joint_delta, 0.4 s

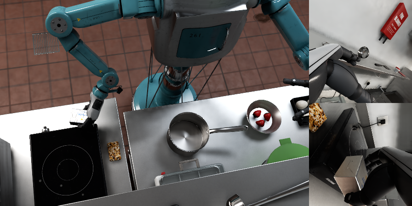R joints -27 86 -23 126 -6 -76 81, 291 -525 122, -4 -58 -81, 95 -27 14, 57, tips 16 10 124, 21 81 125, 4 83 125. L joints 63 29 -15 98 87 -64 62, 507 102 617, -12 -98 -16, -98 14 -14, 96, tips 15 12 123, 21 -106 124, 4 -106 125. Torso joints 494. Camera 761 -445 1461, -34 16 -93, 20 97 9

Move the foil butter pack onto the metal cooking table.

R560314405572397294437485t501524496i499483497m500493499 L499500500500500500499500
